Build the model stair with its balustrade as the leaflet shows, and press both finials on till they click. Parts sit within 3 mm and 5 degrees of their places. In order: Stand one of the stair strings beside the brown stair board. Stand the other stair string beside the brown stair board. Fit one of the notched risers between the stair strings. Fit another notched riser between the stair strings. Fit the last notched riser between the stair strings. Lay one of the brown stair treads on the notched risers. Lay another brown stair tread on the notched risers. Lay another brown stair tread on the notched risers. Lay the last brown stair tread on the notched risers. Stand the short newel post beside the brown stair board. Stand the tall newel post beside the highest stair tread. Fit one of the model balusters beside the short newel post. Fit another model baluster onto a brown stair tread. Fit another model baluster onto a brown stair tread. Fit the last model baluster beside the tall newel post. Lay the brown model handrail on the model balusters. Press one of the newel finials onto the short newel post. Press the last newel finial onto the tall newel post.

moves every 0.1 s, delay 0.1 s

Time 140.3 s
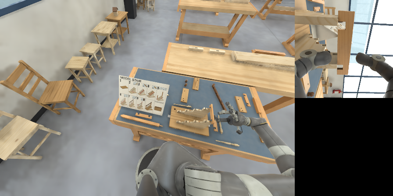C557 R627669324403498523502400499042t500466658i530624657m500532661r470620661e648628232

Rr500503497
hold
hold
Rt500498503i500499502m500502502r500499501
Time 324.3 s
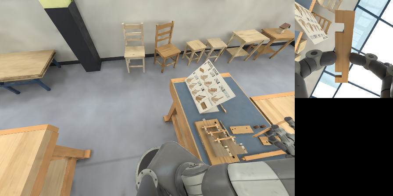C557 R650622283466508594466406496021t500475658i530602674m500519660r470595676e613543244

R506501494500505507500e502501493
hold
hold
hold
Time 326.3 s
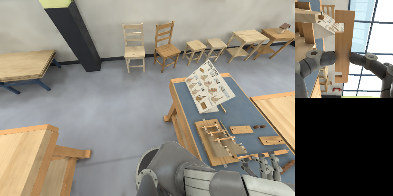C557 R641662259486499599500400499021t500475658i530602674m500519660r470595676e636572224

R497507512
R498504508
hold
R500500501
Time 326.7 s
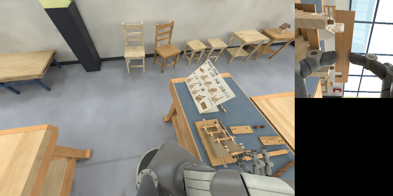C557 R640665264486499599500400499021t500475658i530602674m500519660r470595676e638573227

hold
hold
hold
R501501500500499500500
R502503499
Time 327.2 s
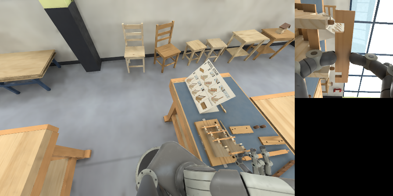C557 R640665264486500599500400500021t500475658i530602674m500519660r470595676e638573228

R502504499500499500500
R501503500500499500500
R500503500500499500500
R500504500
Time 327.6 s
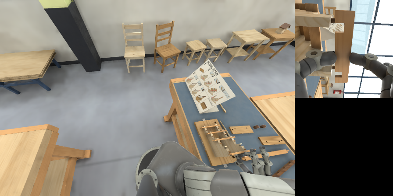C557 R640667264484499599500400499021t500475658i530602674m500519660r470595676e639575228

R500504500
R500504500
hold
Ri500501499
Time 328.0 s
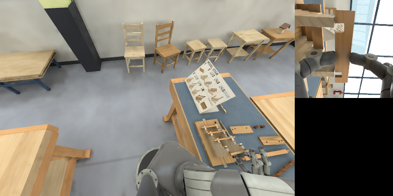C557 R640669264484499599500400499021t500475658i530602674m500520660r470595676e639576227

Rm500493497
Ri500500499
Ri500498501
Ri500496502
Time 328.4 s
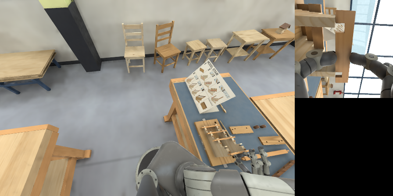C557 R640669264484499599500400499021t500475658i530602673m500520660r470595676e639576227

Rt500502499m500495498
Rt500501499i500500499m500498499
Rt500499500i500502499m500501500
Rt500498500m500502500
Rt500496500i500502499m500504500
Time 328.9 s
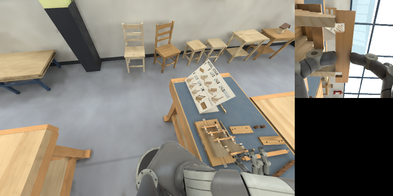C557 R640669264484499599500400499022t500475658i530601673m500521660r470595676e639576227

Rt500493500i500505497m500507500r500505498
Rt500492500i500514491m500510500r500515492
Ri500516489r500517491
Ri500515489r500516490
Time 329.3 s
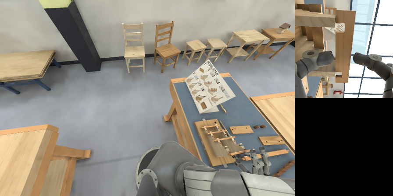C557 R640669264484499599500400499038t500468658i530612667m500530660r470607670e639576227

Ri500511492r500514490
Ri500507494r500512491
Ri500504497r500509493
Ri500502498r500505496
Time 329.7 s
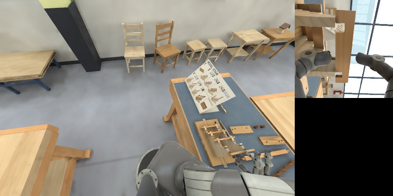C557 R640669264484499599500400499042t500466658i530623658m500531661r470622659e639576227

hold
hold
R501500495i500503497r500501499
R501500490
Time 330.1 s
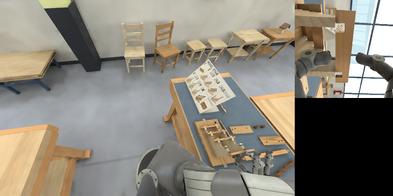C557 R641669263484500599500400500042t500466658i530621660m500532661r470624658e639576227

R502500484
R503500480
R503500482
R502500488
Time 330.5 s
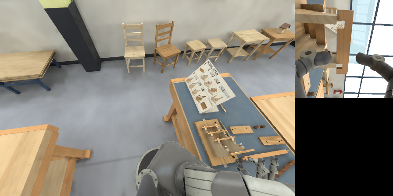C557 R642669255484500599500400500042t500466658i530622659m500532660r470625657e639577221

R501500495
R500500499
hold
hold
R500500500
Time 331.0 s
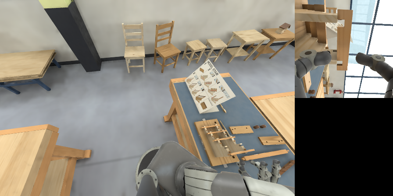C557 R642669254484499599500400499042t500466658i530622659m500532660r470625657e639577219

Rt500494507i500499501m500507506r500495504
Rt500478517i500488509m500525516r500485512
Rt500457519i500476515m500546518r500474517
Rt500451512i500477515m500550511r500471517
Rt500465504i500479510
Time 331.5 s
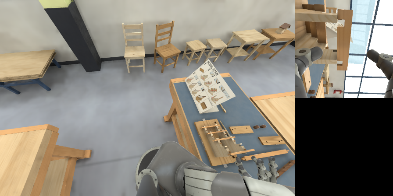C557 R642669254484499599500400500122t500429678i530603673m500575680r470601673e639577219

Rt500482499
Rt500491498m500504499
hold
Rt500501499i500495501m500496500r500495501
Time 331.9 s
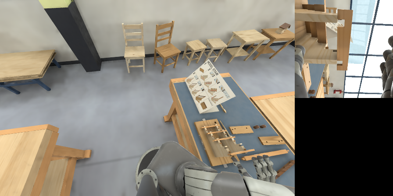C557 R642669254484499599500400500152t500409676i530590678m500590678r470591678e639577219

R500497501498500499500t500511499i500487500m500488499r500487500
R501493502496500499500r500488500e495487508
R501488503493500499500t500510499i500489499m500490499r500490499
R501484504489500498500t500507500i500489500m500489500r500489500
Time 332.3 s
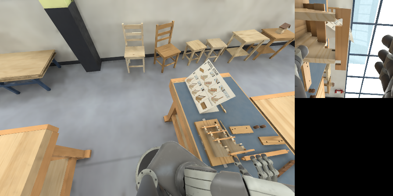C557 R642666254484506599499400506134t500420676i530576678m500577678r470578678e637572223

R503478506485500497500t500507500i500488500m500488500r500488500
R503474508483500497500t500506500i500487500m500488500r500488500
R502472508483500497500t500507500i500488500m500488500r500488500
R503473507483500497500t500507499i500488500m500488500r500488500
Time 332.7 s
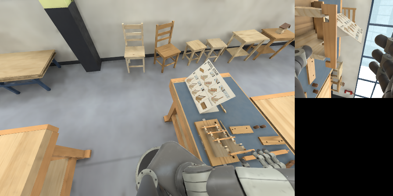C557 R643656257486531594495405530113t500427676i530562678m500563678r470563678e625555243

R503474507483500498500t500508499i500487500m500488500r500488500
R502475508483500498500t500509499i500488500m500488500r500488500e456470534
R502476507484499497500t500510500i500488500m500488500r500488500e454471523
R502477506485499497500t500511500i500488500m500488500r500488500e455475518
